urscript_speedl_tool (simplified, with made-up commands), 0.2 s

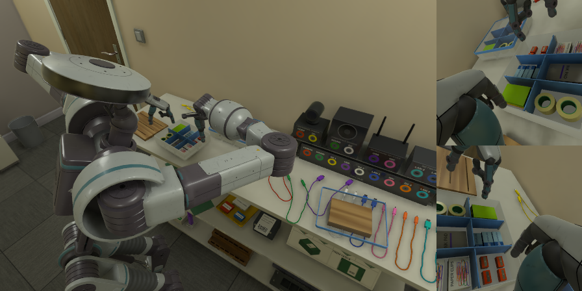R -128 849 1098, 1 100 -5, -20 5 98, 57, tips 21 5 153, 21 111 155, 9 55 93. L -363 870 1246, -7 100 -1, -99 -7 -14, 72, tips 21 5 153, 21 -120 155, 9 -54 93. Base. Camera 943, -3 65 76, 100 5 0

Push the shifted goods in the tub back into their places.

right: speedl(in_tool([-0.001, 0.003, 0.029, 0.00, 0.00, 0.00]), a=5)
right: rq_move(133)
right: set_thumb([0.000, 0.000, 0.000])
right: set_index([0.000, 0.000, 0.000])
right: set_middle([0.000, 0.000, 0.000])
left: speedl(in_tool([0.000, 0.000, 0.000, 0.00, 0.00, 0.00]), a=5)
left: rq_move(103)
left: set_thumb([0.000, 0.000, 0.000])
left: set_index([-0.005, -0.003, -0.002])
left: set_middle([0.000, 0.000, 0.000])
set_base([0.000, 0.000, 0.00])
